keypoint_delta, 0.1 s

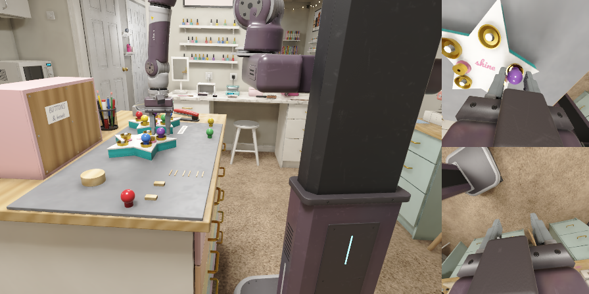R 511 170 1048, 0 100 0, 13 0 99, 63. L -212 273 896, 0 100 0, 100 0 9, 41. Base. Camera 348, 1 35 94, 100 -2 0

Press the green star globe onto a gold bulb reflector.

R500500500500500500500500500 L503477503500500500500500500
